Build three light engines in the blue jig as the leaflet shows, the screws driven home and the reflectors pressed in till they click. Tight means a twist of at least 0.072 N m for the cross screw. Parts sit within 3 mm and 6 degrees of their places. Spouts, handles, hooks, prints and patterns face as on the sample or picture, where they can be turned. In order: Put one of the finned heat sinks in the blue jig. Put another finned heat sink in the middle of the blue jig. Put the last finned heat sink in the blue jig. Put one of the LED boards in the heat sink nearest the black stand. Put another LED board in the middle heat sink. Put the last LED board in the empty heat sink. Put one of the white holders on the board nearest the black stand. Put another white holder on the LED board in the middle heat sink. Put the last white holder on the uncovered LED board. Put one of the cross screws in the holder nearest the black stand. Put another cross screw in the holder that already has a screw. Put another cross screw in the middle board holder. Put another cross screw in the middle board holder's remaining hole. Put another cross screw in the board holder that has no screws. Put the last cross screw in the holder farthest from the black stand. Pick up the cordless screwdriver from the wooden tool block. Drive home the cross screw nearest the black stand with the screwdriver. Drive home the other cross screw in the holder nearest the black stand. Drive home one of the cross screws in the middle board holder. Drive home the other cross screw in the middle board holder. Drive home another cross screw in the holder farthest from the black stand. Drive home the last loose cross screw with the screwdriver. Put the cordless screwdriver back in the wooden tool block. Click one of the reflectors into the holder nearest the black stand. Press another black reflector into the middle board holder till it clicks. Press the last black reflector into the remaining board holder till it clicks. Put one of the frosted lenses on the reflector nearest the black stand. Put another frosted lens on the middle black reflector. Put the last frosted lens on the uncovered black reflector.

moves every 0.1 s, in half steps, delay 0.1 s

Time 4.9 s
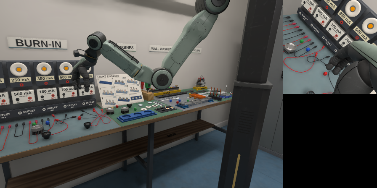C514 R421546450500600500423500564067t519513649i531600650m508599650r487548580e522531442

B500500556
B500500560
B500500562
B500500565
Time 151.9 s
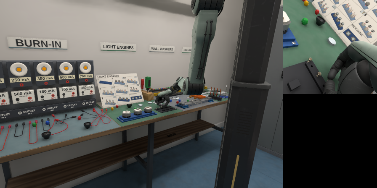C514 R542607564490599505411489545000t522544629i525566631m508552583r487548573e571544467

R500498500
R500492500m500501497r500501498
R500484500
R499480498m500501498r500501498
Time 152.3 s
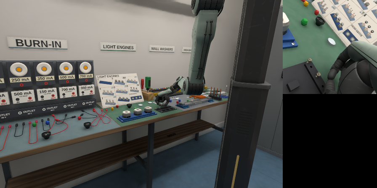C514 R542606564490599505411489545000t522544629i525566631m508553579r487550570e571544466

R497476495
R486462488
R474450477
R457446460
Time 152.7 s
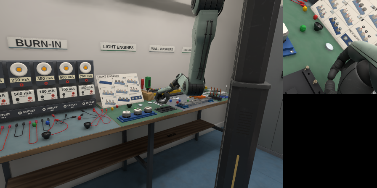C514 R540598562491599505411489545000t522544629i525566631m508554578r487550569e571544465

R442452445
R435462438
R431474436
R430484435
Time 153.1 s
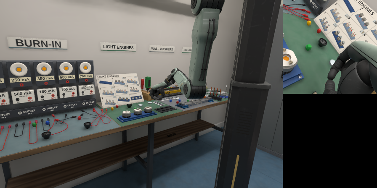C514 R527589550491599505411490545000t522544629i525566631m508554578r487550569e569546454

R428490433
R427496431
R428500433
R428506433
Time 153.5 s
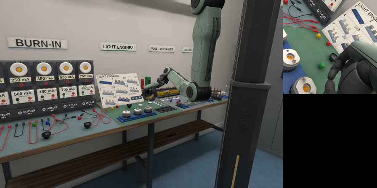C514 R511587535491599505411490545000t522544629i525566631m508554578r487550569e570546443

R428510433
R432516435
R437520442
R451522454
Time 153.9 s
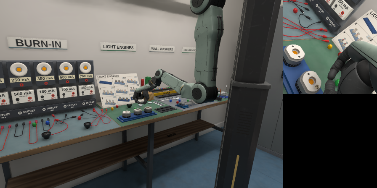C514 R496590521491599505411490545000t522544629i525566631m508554578r487550569e575546437

R467518467
R484510484
R495504496
hold
